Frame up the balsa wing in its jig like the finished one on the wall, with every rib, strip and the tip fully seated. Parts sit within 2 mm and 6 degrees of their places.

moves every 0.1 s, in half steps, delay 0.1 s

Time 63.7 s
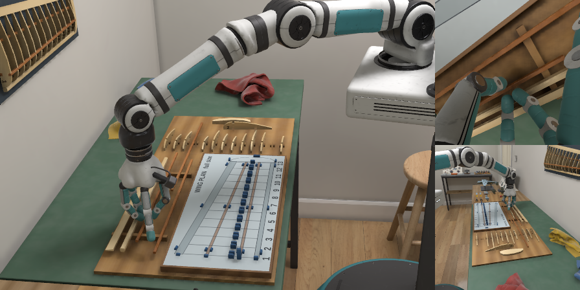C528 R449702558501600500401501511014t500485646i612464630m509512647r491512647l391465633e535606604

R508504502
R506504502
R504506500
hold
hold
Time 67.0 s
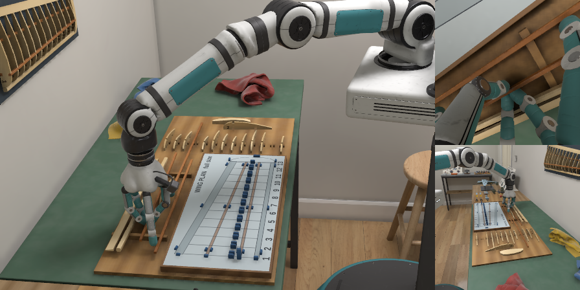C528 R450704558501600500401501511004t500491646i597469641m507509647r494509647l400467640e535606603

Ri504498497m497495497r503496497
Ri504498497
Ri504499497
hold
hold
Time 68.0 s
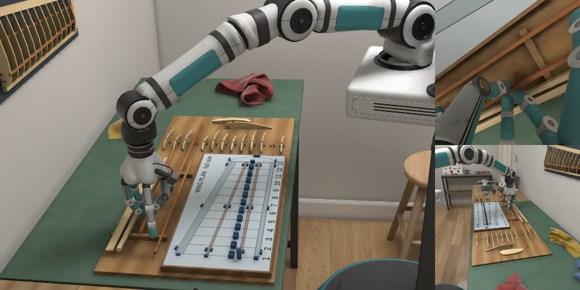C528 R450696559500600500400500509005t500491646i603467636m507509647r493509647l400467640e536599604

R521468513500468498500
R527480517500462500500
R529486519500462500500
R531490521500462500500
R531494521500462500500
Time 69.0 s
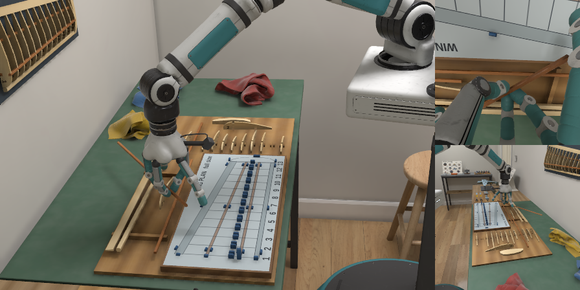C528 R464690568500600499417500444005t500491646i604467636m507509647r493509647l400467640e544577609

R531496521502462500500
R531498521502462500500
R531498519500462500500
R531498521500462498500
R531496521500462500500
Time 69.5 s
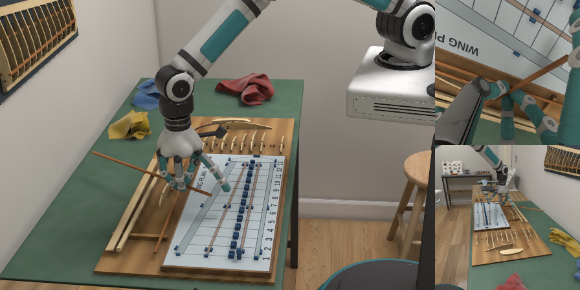C528 R472690573500600500442500418005t500491646i604467636m507509647r493509647l400467640e548570611

R531498521500462500500
R531496521500462500500
R531498521500462500500
R531498521500462500500
R533498520500462500500
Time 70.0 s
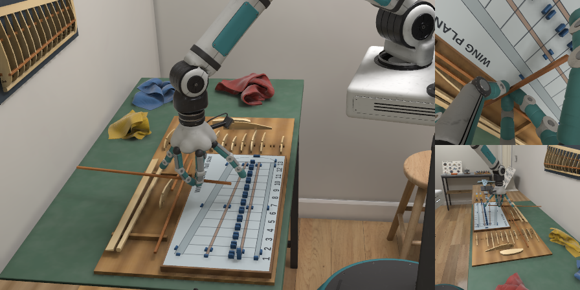C528 R480690578500600500475500403005t500491646i604467636m507509647r493509647l400467640e551564614

R531498521500462500500
R531498519500462500500
R531498519500462500500
R531496521500462500500
R531498521500462500500
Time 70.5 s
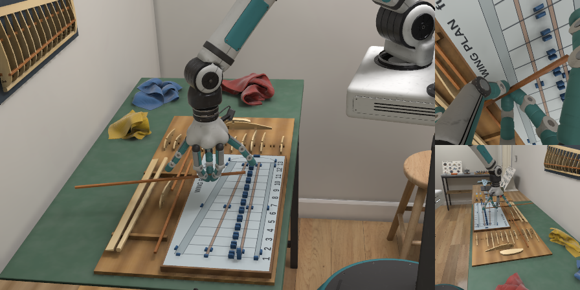C528 R487690583500600500507500400005t500491646i604467636m507509647r493509647l400467640e555560616

R531498521500462500500
R531498521500462500500
R531498521500462500500
R531498521500462500500
R531498521500462500500
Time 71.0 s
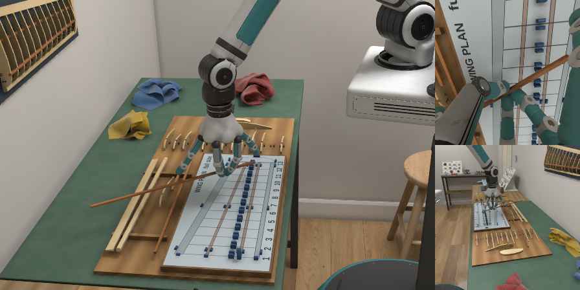C528 R495691588500600500545500411005t500491646i604467636m507509647r493509647l400467640e559554619

R531498521500462500500
R531498521500462500500
R531498521500462500500
R531498521500462500500
R531498521500462500500
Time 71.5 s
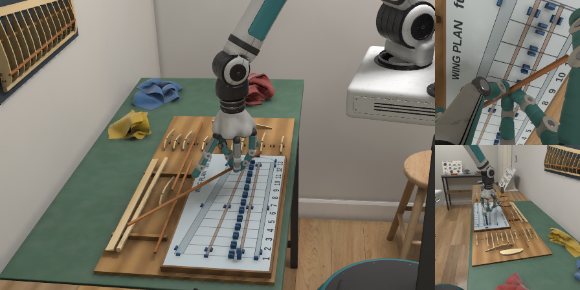C528 R502691593500600500571500430005t500491646i604467636m507509647r493509647l400467640e563551621

R531500519500464500500
R531502519500462500500
R531504521500462500500
R531504521500462500500
R529508519500462500500
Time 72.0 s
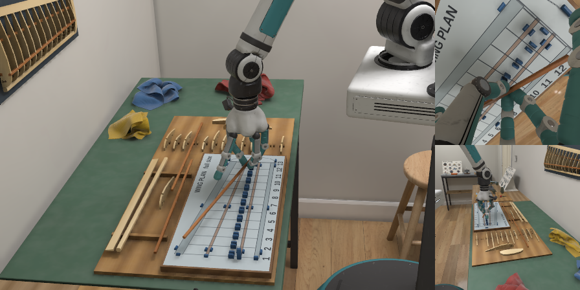C528 R511692599500600500592500462005t500491646i604467636m507509647r493509647l400467640e567548624

R525512517500464500500
R519522513500470500500
R512528507500478500500
R506520504
R502506502500496502500
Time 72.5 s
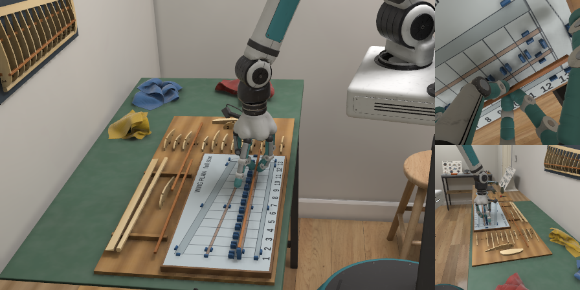C528 R514697601501600500599499485005t500491646i604467636m507509647r493509647l400467640e565549623

R502498502
hold
R502498500
R502506500498502500500
R500512498
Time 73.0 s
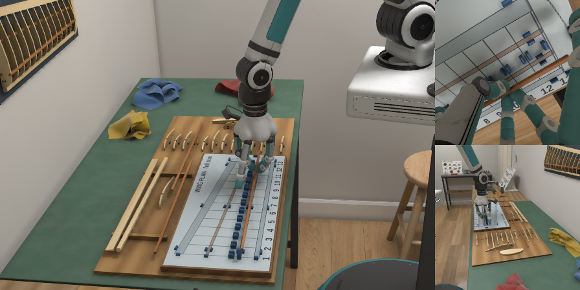C528 R514698601500600500599500485005t500491646i604467636m507509647r493509647l400467640e565549623

R500512500
R500510498
R502510500
R502510500
hold
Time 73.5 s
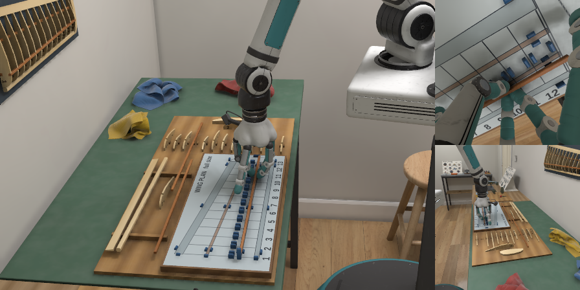C528 R514701601500600499599500485005t500491645i604467636m507509647r493509647l400467640e562551622

hold
R502498500
R502498498
hold
hold
hold
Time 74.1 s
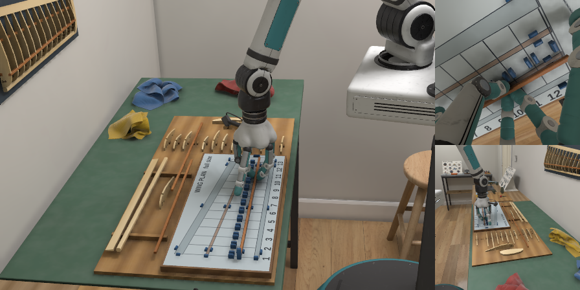C528 R514702600500600499599500485005t500491646i604467636m507509647r493509647l400467640e562551622

Rt500503498i502499498m498497498r502498498l499500499
Rt500501500i499500500m500499500r500499500l499500500
Rt500499500i500500501m500501500r500501500
Ri499500501m501501500r499501500
Rt500499499
Rm501501500r499501500l501500501
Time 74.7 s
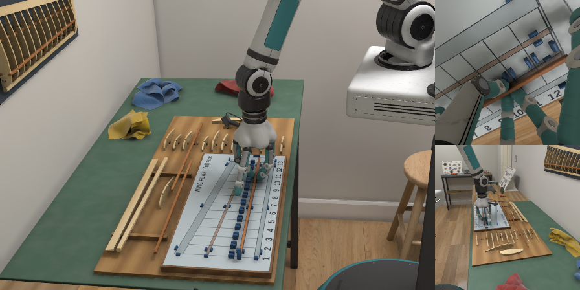C528 R514702600500600499599500485008t500489646i604467636m507510647r492510647l400467640e562551622

Rt500497500m502502500r499502500
Rt500498500
Ri504499498l496499497
Rt500499501i506498495l493498495
Rt500498501i507498495l495499496
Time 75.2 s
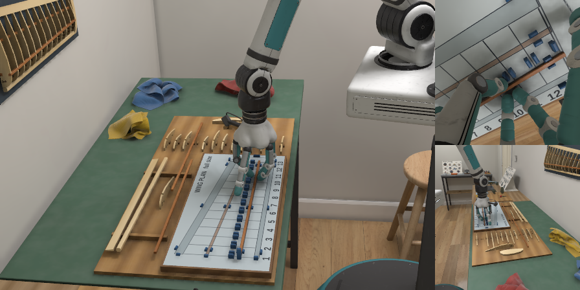C528 R514702600500600499599500485013t500487646i607466635m509512647r491512647l398467639e562551622

Ri505498495m500500499l491497493
Ri504499496l492497493
hold
Ri502499498l496499496
R502490500t500497500i502499498m501502500r498502499
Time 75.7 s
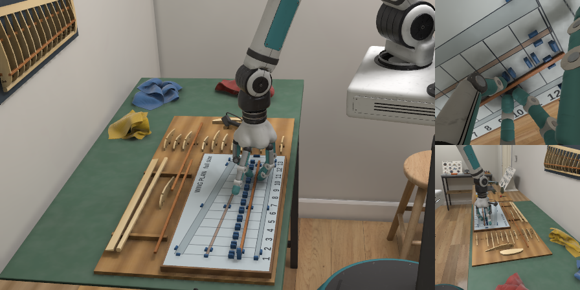C528 R514702600500600499599500485014t500485647i609465633m509512646r491512647l388463630e562551622

R502474500l499500499
R494454502i504499496
R478438505i504499496l498499498
R450442506l496499496
R418464506i502499498
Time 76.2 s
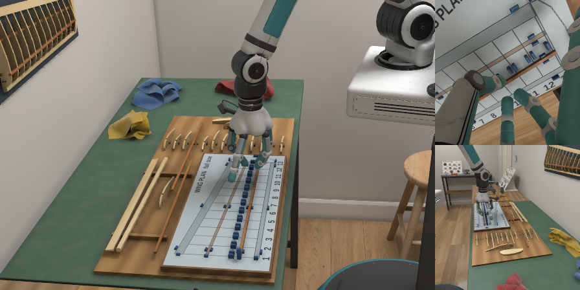C528 R509690601499600499599500485019t500482647i609465633m510514646r490514646l390464632e567547625

R398486507
R390496509500502500500
R390498511i504499496
R392498511
R392498509
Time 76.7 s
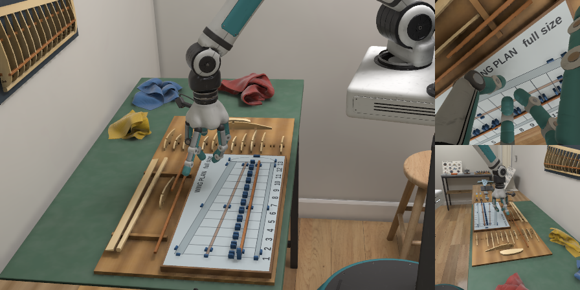C528 R480689603500600499599499484019t500482647i609465633m510514646r489514646l390464632e553558626

R392498509i502499498
R394504509
R398512509502502502500
R420526508i504499496
R456538506
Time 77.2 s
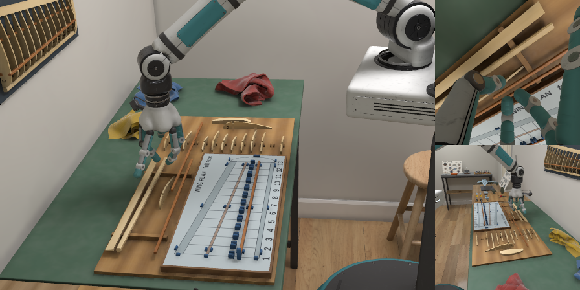C528 R452692605501600500599499483019t500482647i608465633m510514646r489514646l390464632e538577626

R488534503
R500516500i502499498
hold
hold
R506504500i504499496
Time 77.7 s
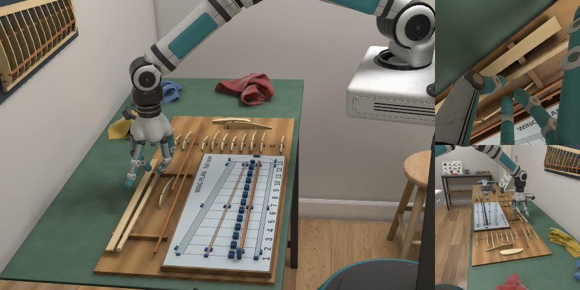C528 R450697605500600500599500483019t500482647i608465633m510514646r489514646l390464632e536581626

R508512500
R508514500
R506512500
R506508500
R504508502
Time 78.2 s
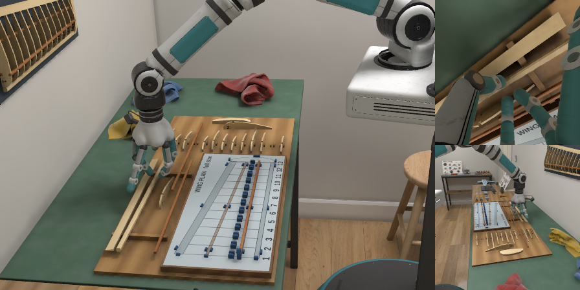C528 R451700605500600500599500483019t500482647i609465633m510514646r489514646l390464632e535582625

R506506502
R506506502
R506506500
R506508500
hold
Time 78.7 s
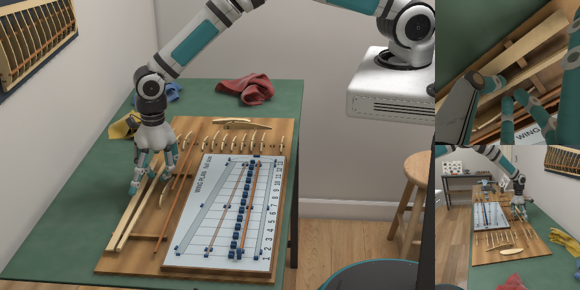C528 R452702605500600500599500483019t500482647i609465633m510514646r489514646l390464632e535583625

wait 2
Rt500503500m498498500r501498500l498499497
Rt500505500m497497500r502497500
Rt500505500m497496500
Rt500504500r503497500
Rt500501500m500499500r501500500
